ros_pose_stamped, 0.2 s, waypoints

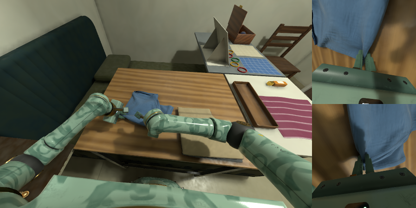R 404 34 801, 36 6 -93, 93 -14 35, 9. L 453 226 802, 33 -18 -93, -91 22 -36, 9. Base. Camera 155 7 1325, 61 6 -79, 9 -100 0
right_pose: {position: {x: 0.4044, y: 0.0342, z: 0.8005}, orientation: {x: 0.739, y: 0.647, z: 0.158, w: 0.099}}
right_gripper: {position: 0.0086}
left_pose: {position: {x: 0.4527, y: 0.2257, z: 0.8017}, orientation: {x: -0.600, y: 0.777, z: -0.173, w: 0.078}}
left_gripper: {position: 0.0092}
base: {forward: 0.0000, left: 0.0000, turn_left: 0.000}

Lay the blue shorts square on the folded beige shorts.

right_pose: {position: {x: 0.4058, y: 0.0323, z: 0.7952}, orientation: {x: 0.741, y: 0.646, z: 0.155, w: 0.098}}
right_gripper: {position: 0.0044}
left_pose: {position: {x: 0.4531, y: 0.2255, z: 0.7972}, orientation: {x: -0.600, y: 0.779, z: -0.169, w: 0.075}}
left_gripper: {position: 0.0044}
base: {forward: 0.0000, left: 0.0002, turn_left: 0.000}
